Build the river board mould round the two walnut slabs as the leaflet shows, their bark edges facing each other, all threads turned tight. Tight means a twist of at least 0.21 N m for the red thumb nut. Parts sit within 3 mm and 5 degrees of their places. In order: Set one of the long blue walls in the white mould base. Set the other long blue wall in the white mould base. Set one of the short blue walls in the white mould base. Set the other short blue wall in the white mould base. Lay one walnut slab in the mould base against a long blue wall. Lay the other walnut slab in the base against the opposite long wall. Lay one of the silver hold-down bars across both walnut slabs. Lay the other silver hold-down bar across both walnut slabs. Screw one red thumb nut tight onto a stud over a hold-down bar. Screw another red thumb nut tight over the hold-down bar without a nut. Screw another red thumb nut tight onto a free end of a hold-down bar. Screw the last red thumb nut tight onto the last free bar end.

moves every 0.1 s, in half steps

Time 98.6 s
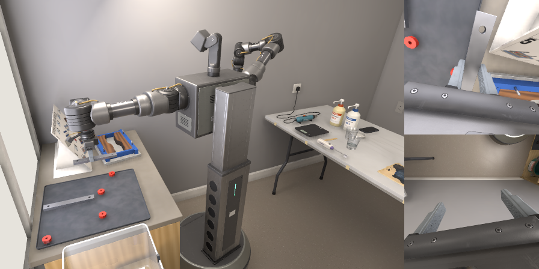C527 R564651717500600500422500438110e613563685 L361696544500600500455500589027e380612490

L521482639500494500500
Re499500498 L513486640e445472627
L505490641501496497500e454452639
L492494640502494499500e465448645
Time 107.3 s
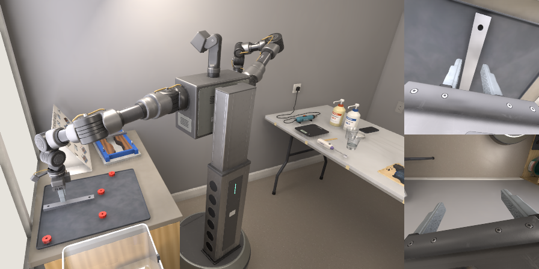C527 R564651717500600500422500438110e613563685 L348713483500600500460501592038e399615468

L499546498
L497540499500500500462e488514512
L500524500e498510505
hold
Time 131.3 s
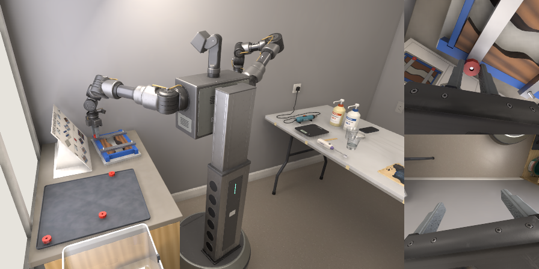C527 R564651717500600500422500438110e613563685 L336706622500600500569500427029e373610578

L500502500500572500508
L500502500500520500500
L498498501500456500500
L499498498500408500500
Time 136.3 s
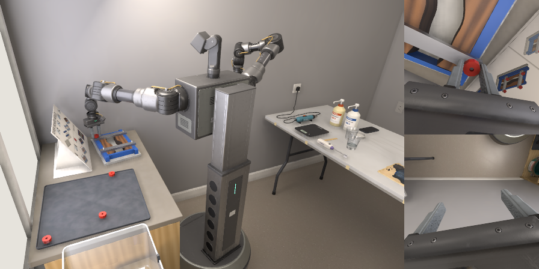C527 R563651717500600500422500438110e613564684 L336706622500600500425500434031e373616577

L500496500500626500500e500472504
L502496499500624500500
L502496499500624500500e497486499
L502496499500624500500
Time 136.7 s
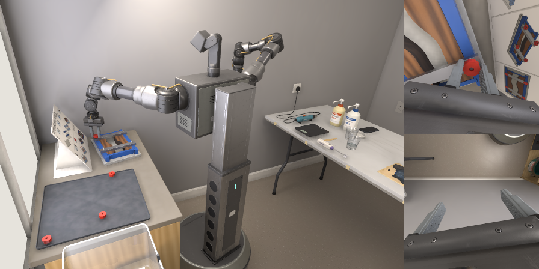C527 R563651717500600500422500438110e613563685 L336706622500600500401500513031e373612577

L502496499500624500500e499498498
L502496499500626500500e500500500
L502496499500624500500e500502500
L502496499500624500500e500500500
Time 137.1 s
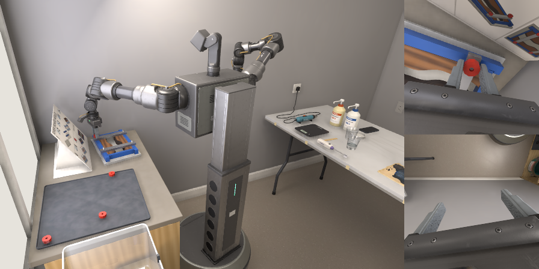C527 R563651717500600500422500438110e613562685 L336706622500600500443499582031e372612577

L502496499500626500500e500500500
L502496499500624500500
L502496499500624500500e500496500
L502496499500624500500e500500500
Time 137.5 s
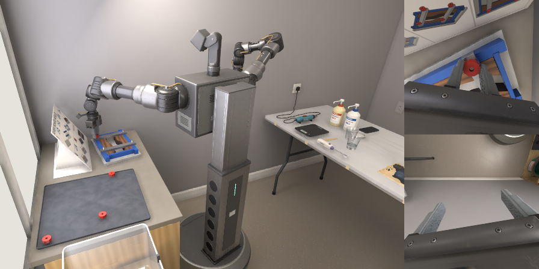C527 R563651717500600500422500438110e613563685 L336706622500600501524499597031e373611577

L502496499500624500500e500502500
L501496497500626500500e500500500
L501496497500626500500e500502500
L501496497500624500500
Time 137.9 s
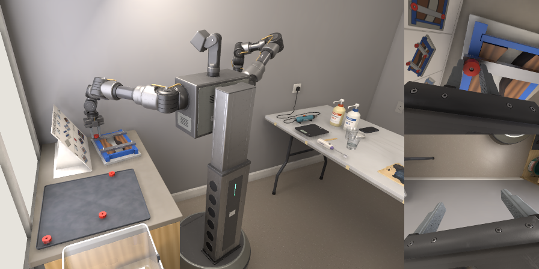C527 R563651717500600500422500438110e613563685 L336706622500600500589499546031e373612577

L502496499500624500500e499498503
L502496499500624500500e499500503
L502496499500624500500e498506501
L501496497500626500500
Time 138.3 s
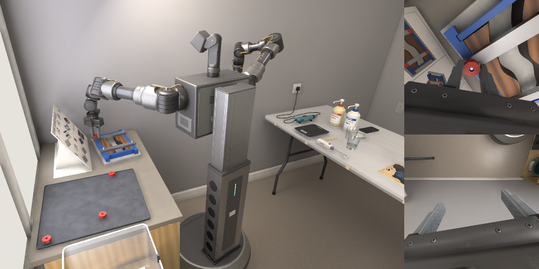C527 R563651717500600500422500438110e613563685 L336706622500600500594500466031e373612578

L501496497500626500500
L501496497500618500510
L501496497501574502506
L500498500501520502500
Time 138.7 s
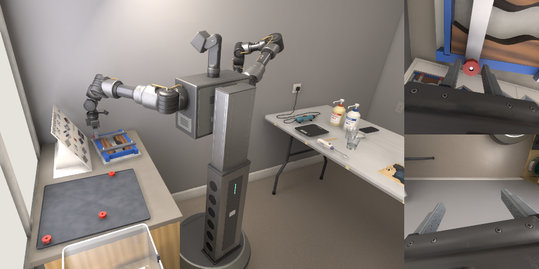C527 R564651717500600500422500438110e613563685 L336706622500600500547500412041e373609578

L500502500500454500500
L498502501500404500500
L499502498500376500500
L499500498500370500500
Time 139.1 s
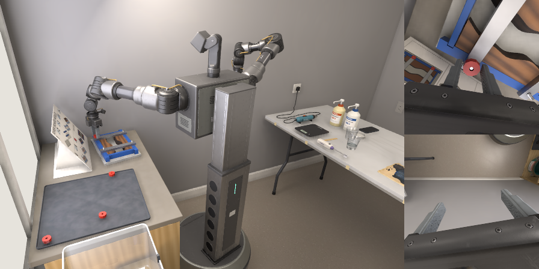C527 R563651717500600500422500438110e613563685 L336706622500600500584500446037e373612577

L502500499500370500500
L500498500500368500500
L500500500500370500500
L500500500500372500500
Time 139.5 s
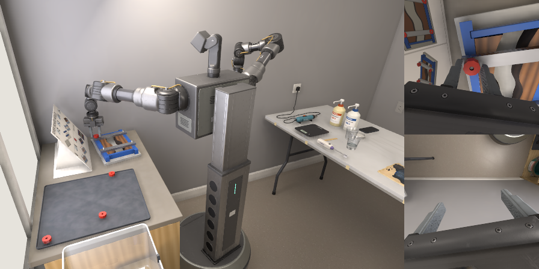C527 R564651717500600500422500438110e613563685 L336706621500600500595500531037e373616577

L500500500500372500500e501510502
L502500499500370500500e500500500
L500498500500370500500
L500500500500370500500e500502500
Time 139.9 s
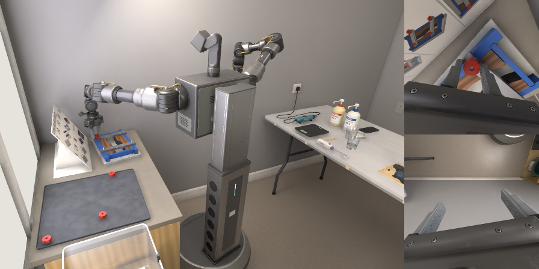C527 R564651717500600500422500438110e613563685 L336706621500600500537500593037e373618577

L500500500500372500500e501496497
L500500500500372500500
L500498500500370500500e500500500
L502500499500370500500e499496498
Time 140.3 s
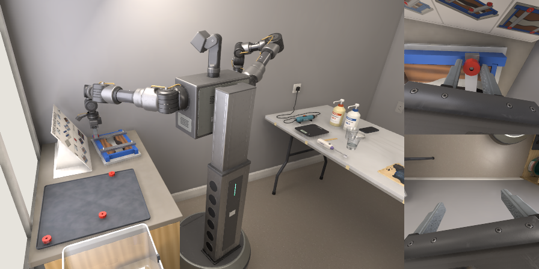C527 R564651717500600500422500438110e613563685 L336706621500600500453500588037e373618577

L500500500500370500500
L500500500500370500500e502500499
L499500498500370500500e500498500
L500498500500370500500e500494500
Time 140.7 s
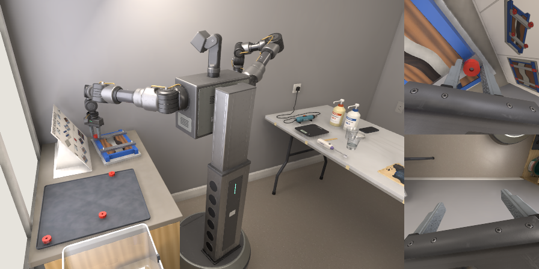C527 R564651717500600500422500438110e613563685 L336706621500600500402500519037e373618577

L500500500500370500500e501498502
L500500500500370500500
L500500500500370500500e502500499
L502500499500370500488e501498497
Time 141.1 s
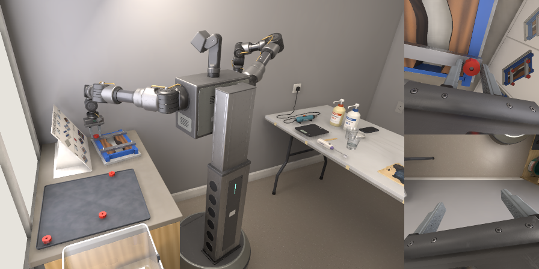C527 R564651717500600500422500438110e613563685 L336706622500600500422500437037e373618577

L502500499500370500500
L500498500500378500500
L499500498500418500500
L499500498500464500500
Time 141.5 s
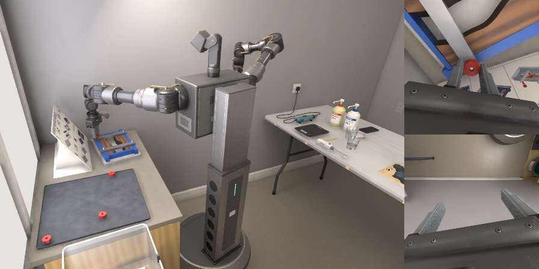C527 R564651717500600500422500438110e613563685 L336706622500600500488500401031e373620577

hold
L499500498500500500491
hold
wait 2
L500500500500548500500e501486497
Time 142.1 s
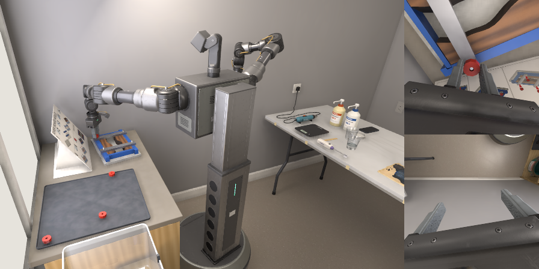C527 R564651717500600500422500438110e613563685 L336706622500600500492500400030e373620577

L500500500500594500500
L500500500500620500500
L500500500500624500500
L500500500500626500500
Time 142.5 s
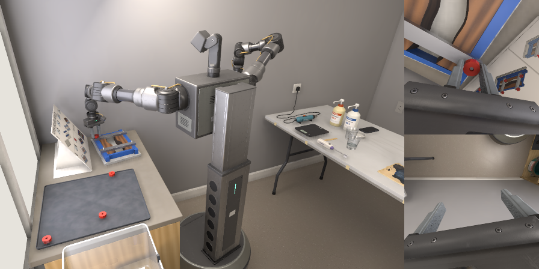C527 R564651717500600500422500438110e613563685 L336706622500600500429500430030e373617577

L500500500500624500500
L500500500500624500500e501474502
L500500500500624500500
L500500500500624500500e498490501
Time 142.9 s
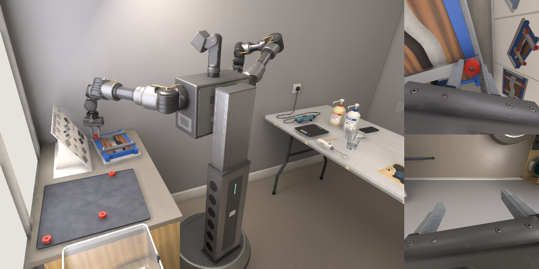C527 R564651717500600500422500438110e613563685 L336706621500600500400500506030e373612577

L500500500500624500500
L502500499500624500500e499500498
L502500499500626500500e499504498
L502500499500624500500
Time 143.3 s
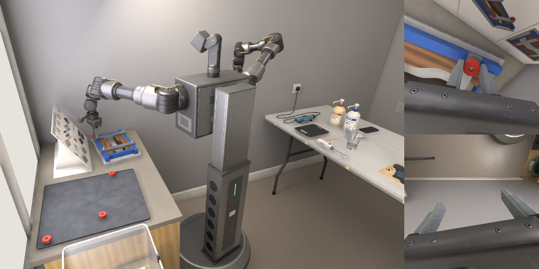C527 R563651717500600500422500438110e613563685 L336706622500600500439500579030e373612577

L502500499500620500500e502502499
L502500499500608500500
L502500499500592500500e500504500
L502500499500584500500
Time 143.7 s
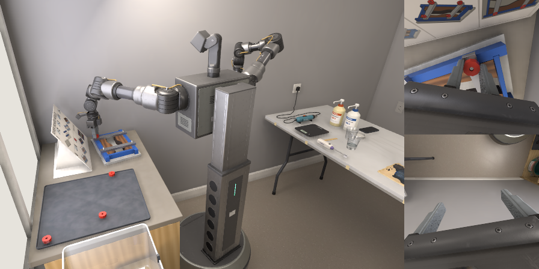C527 R564651717500600500422500438110e613563685 L336706622500600500508500600030e373612577

L499500498500578500500e500504500
L499500498500562500504
L500500500500542500500
L500500500500498500500
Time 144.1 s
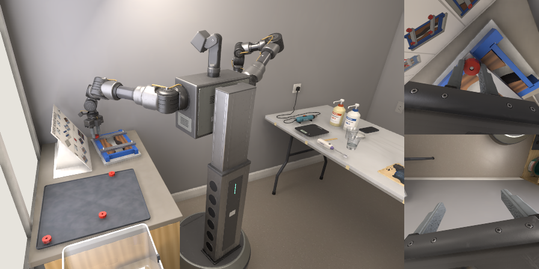C527 R564651717500600500422500438110e613563685 L336706622500600500548500588029e373612577

hold
hold
hold
hold
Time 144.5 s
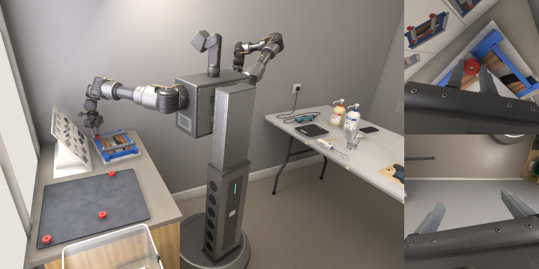C527 R564651717500600500422500438110e613563685 L336706622500600500543500590029e373612577

L500500500500498500513
hold
hold
L500482500
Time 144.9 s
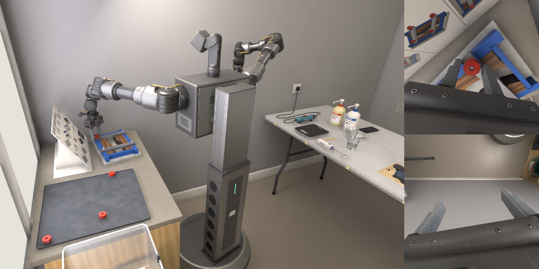C527 R564651717500600500422500438110e613563685 L336706622500600500542500591042e373612577

L501460497500498500495
L505450491500492500500
L511458480500486500500
L521476461500470500500
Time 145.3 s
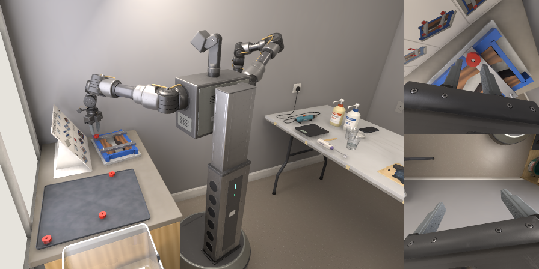C527 R564651717500600500422500438110e613563685 L337698620500600500538500593037e371607573

L532496443500454500500
L547508420500434500500
L558514400499418498500
L566514388499408498500e482512364
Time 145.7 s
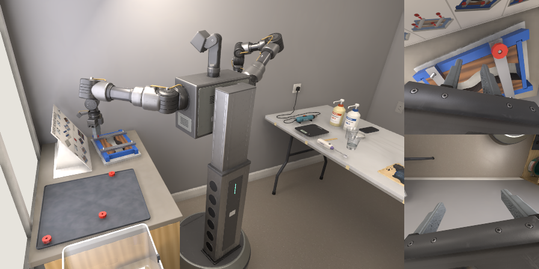C527 R563651717500600500422500438110e613563685 L345699606500600500498500600037e366607553

L569514384500406500500e492512367
L569516386500406500500e500514372
L571518385499404498500e509522377
L570520384501404497500e520520377
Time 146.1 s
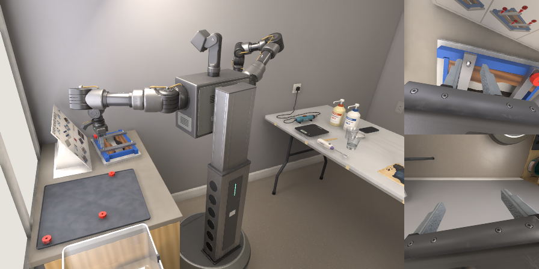C527 R564651717500600500422500438110e613563685 L359702583499600500438499579037e366610528

L569520384499404498500e524516386
L570524382499404498500e533516387
L570528384499404498500e539518391
L566528390499408498500e543514395
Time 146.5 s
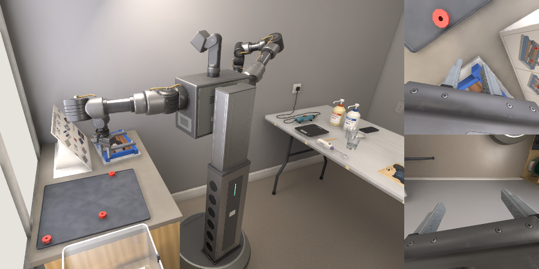C527 R564651717500600500422500438110e613563685 L372706561499600500403499526037e372614505

L561526398499414498500
L548522419500430500500
L536516441500450500500
L520510465500472500500
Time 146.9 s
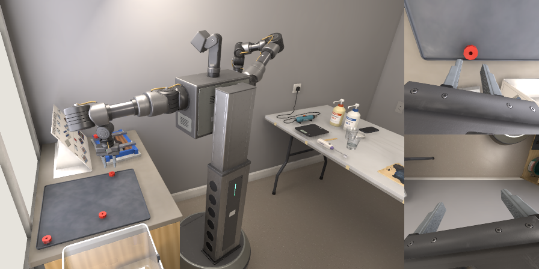C527 R564651717500600500422500438110e613563685 L382710544499600500403499477037e380615490

L509504485499488498500
hold
hold
hold
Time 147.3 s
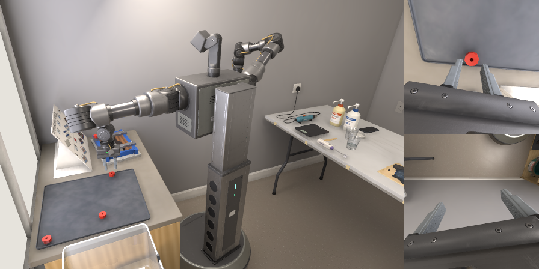C527 R564651717500600500422500438110e613563685 L383711542500600500404500472037e381615488

hold
hold
L500502500
hold
hold
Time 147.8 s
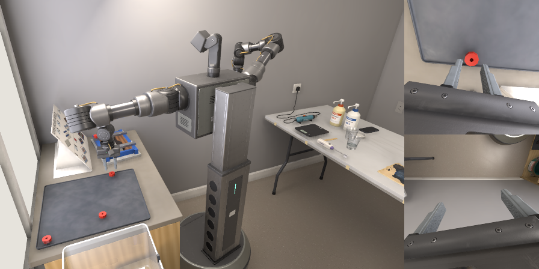C527 R564651717500600500422500438110e613563685 L383711542500600500404500472037e381615488

hold
L500520500500502500500
L502538499500506500500
L502546499
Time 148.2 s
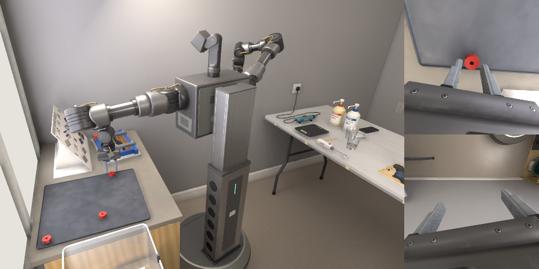C527 R564651717500600500422500438110e613563685 L383716542500600500403500474037e380616489

L500540500500502500463
L500524500
hold
L500502500
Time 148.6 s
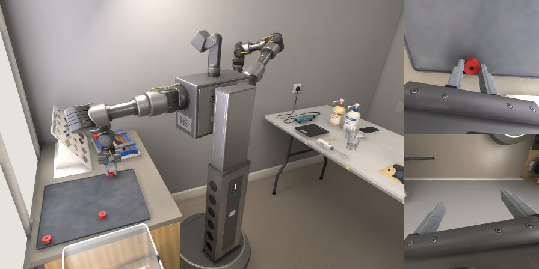C527 R564651717500600500422500438110e613563685 L383720542500600500403500475029e379617491

L500498500
L500480500
L500456500
L497434503501502502500
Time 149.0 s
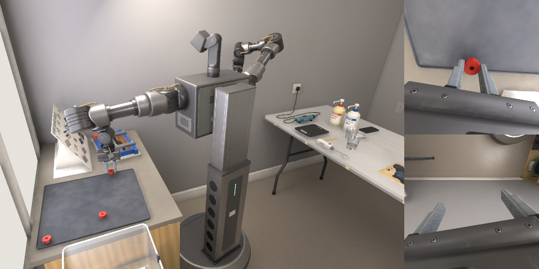C527 R563651717500600500422500438110e613563685 L383715542500600500403500475029e380616490

L497426508500506500500
L489438520500516500500
L481456532500524500500
L466466553500540500500
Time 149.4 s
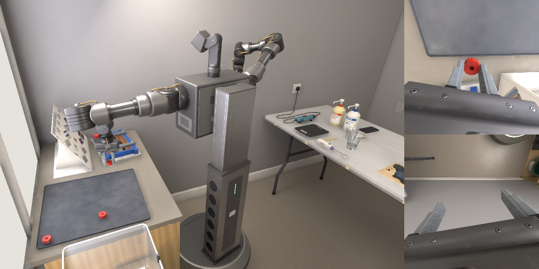C527 R564651717500600500422500438110e613563685 L381703546500600500401500487029e380614489

L451468570499554498500
L435468582498566501500e455484580
L426474587498572501500e457480588
L429484589500574500500e462482590
